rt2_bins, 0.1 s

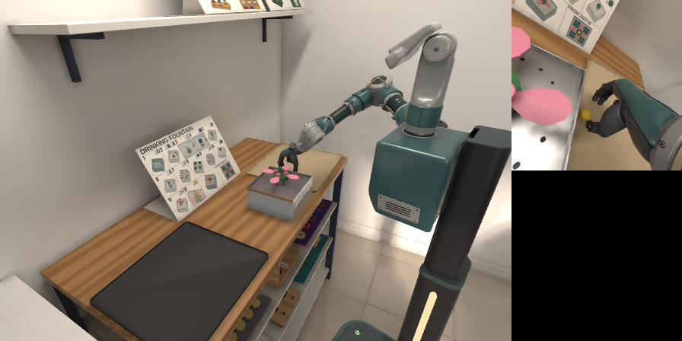R 544 -117 943, 0 0 -100, 100 -5 0, 42, tips 15 19 125, 24 76 125, 6 75 125, -10 41 66, -21 39 60. Base. Camera -127 785 1565, 61 -63 -48, -73 -68 -3

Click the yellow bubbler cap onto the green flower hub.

0 128 128 128 128 128 128 144 128 128 128 128 128 128 128 128 128 128 128 128 128 128 128 128 128 128
